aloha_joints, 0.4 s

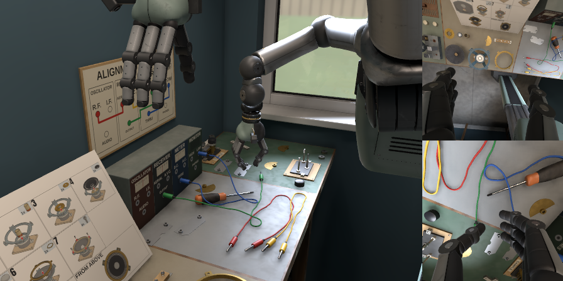R joints 92 63 -113 114 -71 -8 112, 438 -343 96, 1 -1 -100, 89 45 0, 26, tips 0 -23 144, 23 21 147, 0 21 146, -23 21 147. L joints -10 141 40 118 -78 53 -122, 402 271 494, 0 0 -100, 0 -100 0, 126, tips 0 76 145, 23 -74 147, 0 -74 147, -23 -74 147. Torso joints 845. Base. Camera 139 767 622, 34 -87 -37, -93 -36 0
[-0.177, 2.466, 0.705, 2.059, -1.353, 0.932, -2.123, 1.00, 0.000, 0.076, 0.145, 0.023, -0.074, 0.147, 0.000, -0.074, 0.147, -0.023, -0.074, 0.147, 1.608, 1.102, -1.969, 1.984, -1.232, -0.146, 1.961, 0.21, 0.000, -0.023, 0.144, 0.023, 0.021, 0.147, 0.000, 0.021, 0.146, -0.023, 0.021, 0.147, 0.845, 0.000, 0.000, 0.000]

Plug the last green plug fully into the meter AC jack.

[-0.179, 2.467, 0.704, 2.057, -1.353, 0.931, -2.124, 1.00, 0.000, 0.076, 0.145, 0.023, -0.074, 0.147, 0.000, -0.074, 0.147, -0.023, -0.074, 0.147, 1.515, 1.225, -1.993, 1.937, -1.132, -0.184, 1.954, 0.21, 0.000, -0.023, 0.144, 0.023, 0.021, 0.147, 0.000, 0.021, 0.146, -0.023, 0.022, 0.147, 0.845, 0.000, 0.000, 0.000]
